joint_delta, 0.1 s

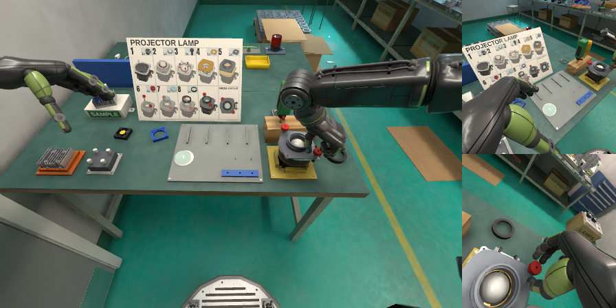R joints 106 33 -118 99 88 -105 160, 461 -253 119, 0 -1 -100, -15 -99 1, 31, tips 15 24 124, 24 70 125, 6 70 125, -10 40 65, -22 39 59. L joints 54 71 -27 100 111 -79 17, 440 293 287, -21 -54 -82, -93 36 1, 96, tips 15 12 123, 21 -106 124, 4 -106 125, -13 -107 122, -28 -104 102. Torso joints 398. Base. Head -1 51. Camera 99 0 553, 63 -1 -78, -2 -100 0

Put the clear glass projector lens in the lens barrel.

R504501502501503496498501t500500500i500500500m500500500r500500500l500500500 B500500500
